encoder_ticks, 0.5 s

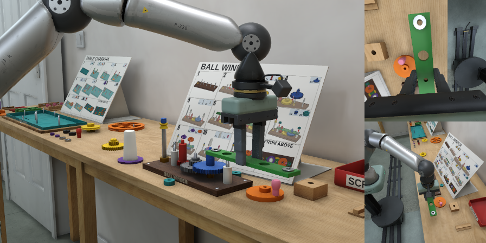R joints 34 43 -11 66 7 72 46, 531 -406 99, 0 0 -100, -100 -1 0, 35. Torso joints 391. Base. Camera -102 -1028 328, 59 79 -17, 80 -60 -1
2432,2532,1927,2796,2133,2871,2568,35,391,0,0,2048

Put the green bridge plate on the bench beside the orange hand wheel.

2482,2613,1928,2741,2144,2843,2523,0,391,0,0,2048
